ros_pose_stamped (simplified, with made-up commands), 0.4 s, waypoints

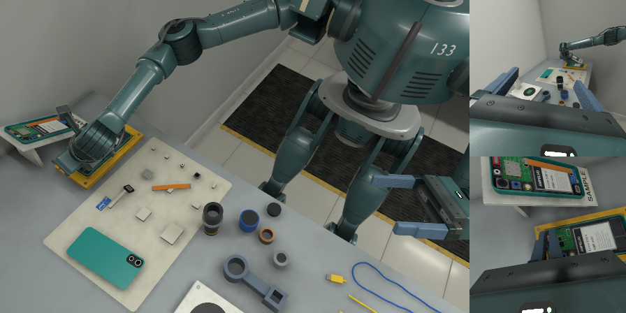R 558 -543 42, -1 -61 -79, -100 1 0, 7. L 402 103 277, 49 -87 -7, -83 -44 -36, 110. Base. Camera 808 -13 773, -54 -24 -81, -53 84 11
right_pose: {position: {x: 0.5578, y: -0.5429, z: 0.0419}, orientation: {x: 0.666, y: -0.673, z: 0.226, w: 0.228}}
right_gripper: {position: 0.0067}
left_pose: {position: {x: 0.4024, y: 0.1025, z: 0.2766}, orientation: {x: 0.554, y: -0.478, z: 0.642, w: 0.231}}
left_gripper: {position: 0.1100}
base: {forward: 0.0000, left: 0.0000, turn_left: 0.000}

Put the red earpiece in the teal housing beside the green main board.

right_pose: {position: {x: 0.5575, y: -0.5426, z: 0.0369}, orientation: {x: 0.667, y: -0.672, z: 0.226, w: 0.228}}
right_gripper: {position: 0.0070}
base: {forward: -0.0001, left: -0.0002, turn_left: 0.000}
